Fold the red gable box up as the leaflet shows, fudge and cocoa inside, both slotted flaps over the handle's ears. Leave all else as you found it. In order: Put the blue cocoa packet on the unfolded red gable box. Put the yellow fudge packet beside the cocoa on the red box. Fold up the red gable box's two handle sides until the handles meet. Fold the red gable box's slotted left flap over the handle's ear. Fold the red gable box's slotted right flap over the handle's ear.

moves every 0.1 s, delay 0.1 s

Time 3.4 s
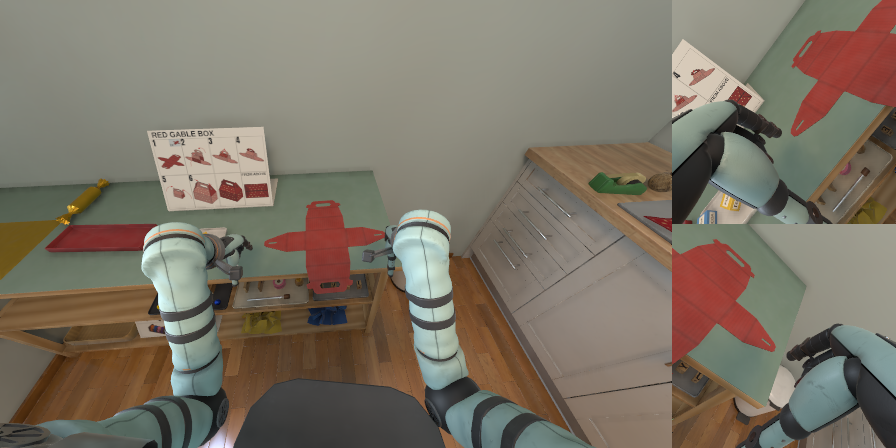C547 R534614329500600500508500600061t513489603i513589604m505537563e552624260 L447617325500600500492500400060t513511603i513412604m505463563e443630257 E504544

hold
hold
B502502504
B509508515
B517517529
B525526542
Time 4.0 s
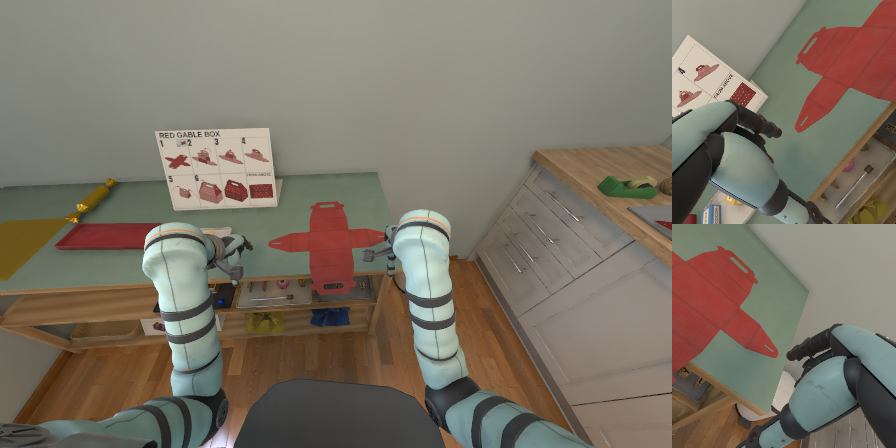C547 R534614330500600500508500600061t513489603i513589604m505537563e552624261 L447617326500600500492500400060t513511603i513412604m505463563e442630259 E504544

B532532553
B537538562
R499499501 B540542570
B541544572
B541544572
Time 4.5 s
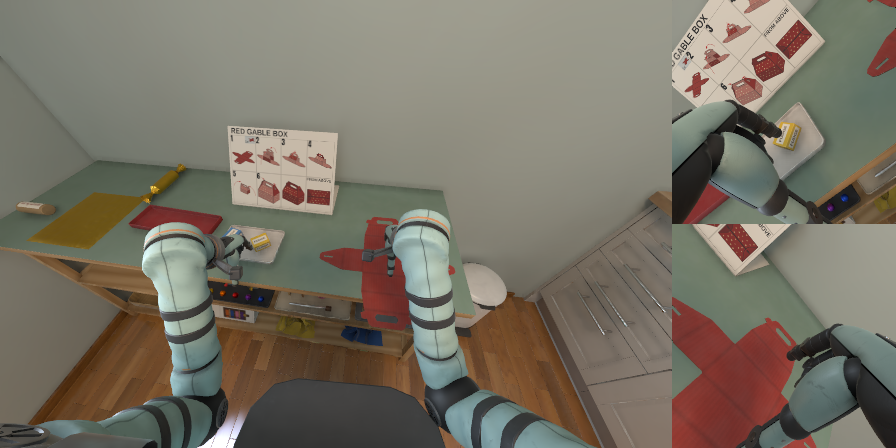C547 R534615329500600499508501600061t513489603i513589604m505537563e555624256 L447617325500600500492500400060t513511603i513412604m505463563e445630255 E504544

B540542569
B537538564
B532533555
B526526544
B518518531
